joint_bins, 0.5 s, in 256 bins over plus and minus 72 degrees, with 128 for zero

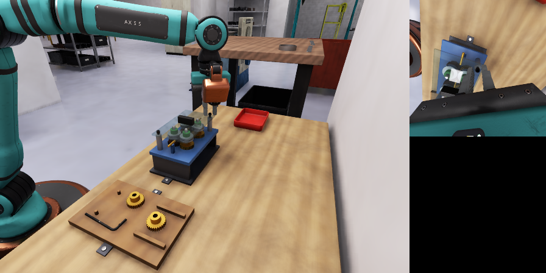R joints -23 16 82 0 82 86, 758 294 145, 0 0 -100, 89 46 0, 18. Camera 952 -309 412, -29 82 -49, 94 33 0

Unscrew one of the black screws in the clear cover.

128 128 128 128 128 232 42
